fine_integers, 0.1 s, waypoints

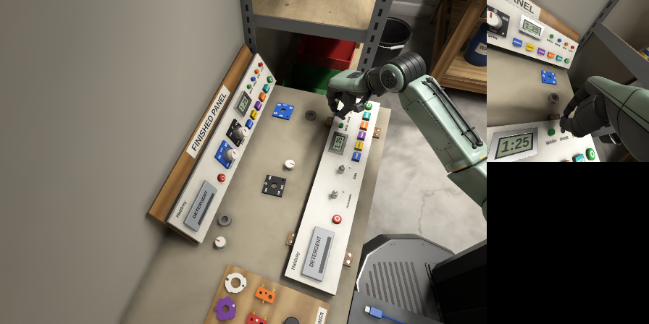R 364 -440 919, 1 -1 -100, 55 -84 1, 0, tips 20 44 148, 21 71 150, 8 54 76, -13 51 68. Camera 562 160 1646, 10 -51 -85, -99 -2 -10
36439,-43992,91878,29964,8979,58,0,1987,4366,14829,2134,7065,15001,813,5365,7618,-1326,5075,6761

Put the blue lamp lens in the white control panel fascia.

34416,-43794,91269,29552,10371,21,0,2074,5301,14540,2252,6192,14742,809,5363,7602,-1324,5079,6752
